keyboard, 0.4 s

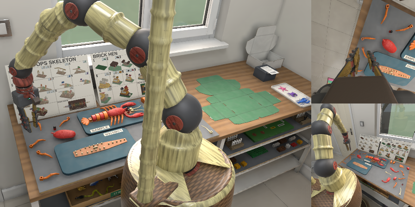R -464 836 1004, 0 100 0, 62 0 78, 26. Base. Camera 1000, 5 56 83, 100 -9 0

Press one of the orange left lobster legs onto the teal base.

> f29
